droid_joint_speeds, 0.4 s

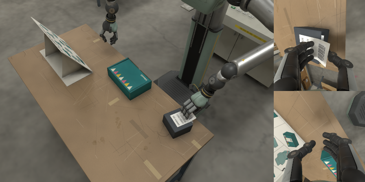R joints 92 40 -102 95 -80 -9 -2, 580 -250 157, 14 -10 -98, -83 53 -18, 20, tips 0 -20 145, 23 18 146, 0 18 146, -23 18 147. L joints 84 78 -111 103 -36 -11 95, 550 433 90, 45 -11 -88, -86 22 -47, 30, tips 0 24 145, 23 -23 146, 0 -23 146, -23 -23 147. Torso joints 795. Base. Camera 1143 722 1053, -39 -47 -79, -78 63 1

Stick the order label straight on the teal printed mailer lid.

[0.00, 0.00, 0.00, 0.00, 0.00, 0.00, 0.00, 0.84, 0.000, 0.000, 0.000, 0.000, 0.000, 0.000, 0.000, 0.000, 0.000, 0.000, 0.000, 0.000, 0.02, 0.02, 0.02, 0.03, -0.05, 0.00, 0.01, 0.87, 0.000, -0.013, 0.000, 0.000, 0.012, 0.000, 0.000, 0.011, 0.000, 0.000, 0.013, 0.000, 0.000, 0.000, 0.000, 0.000]
